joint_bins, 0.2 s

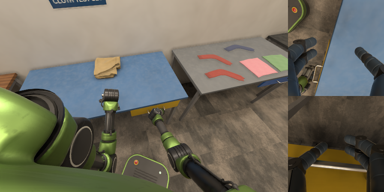R joints -38 21 49 128 56 112, 566 63 680, 26 17 -95, -73 68 -7, 30, tips 0 -24 146, 12 23 147, -12 23 147. L joints 17 -9 130 -19 -82 -156, 419 370 932, 5 5 -100, 70 71 7, 69, tips 0 44 146, 12 -42 147, -12 -43 147. Torso joints 638. Base. Head 20 55. Camera 101 26 1633, 54 20 -82, 34 -94 0

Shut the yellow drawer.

128 130 124 127 127 129 62 128 128 128 128 128 128 128 128 128 128 128 128 128 128 128 140 128 128 128 128 128 128 128 128 128 128 128 128 128 128 128
